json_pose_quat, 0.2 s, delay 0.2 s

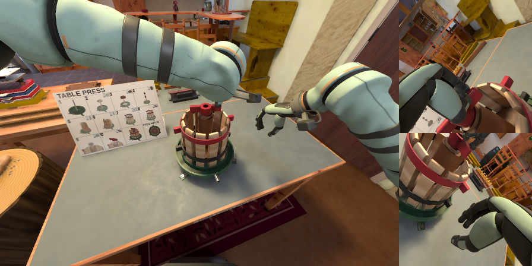R 501 -218 221, 0 0 -100, 86 50 0, 23, tips 12 21 104, 20 57 105, 6 57 105. L 556 -62 275, 21 -1 -98, -98 5 -21, 0, tips 18 -37 68, 15 -47 107, 5 -37 63. Base. Head 0 32. Camera 199 -10 516, 70 0 -71, 0 -100 -1
{"right": {"position": [0.501, -0.218, 0.221], "rotation": [0.001, 0.498, 0.867, 0.000], "gripper": 0.023, "thumb": [0.012, 0.021, 0.104], "index": [0.020, 0.057, 0.105], "middle": [0.006, 0.057, 0.105]}, "left": {"position": [0.556, -0.062, 0.275], "rotation": [0.074, -0.684, 0.722, -0.077], "gripper": 0.000, "thumb": [0.018, -0.037, 0.068], "index": [0.015, -0.047, 0.107], "middle": [0.005, -0.037, 0.063]}, "base": [0.000, 0.000, 0.000], "head": [-0.002, 0.560]}

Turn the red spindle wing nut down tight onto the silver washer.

{"right": {"position": [0.500, -0.219, 0.221], "rotation": [0.002, 0.498, 0.867, 0.001], "thumb": [0.012, 0.022, 0.104], "index": [0.020, 0.058, 0.106]}, "left": {"position": [0.562, -0.060, 0.279], "rotation": [0.072, -0.682, 0.724, -0.077], "index": [0.017, -0.026, 0.098]}, "base": [0.000, 0.000, -0.001], "head": [-0.005, 0.560]}
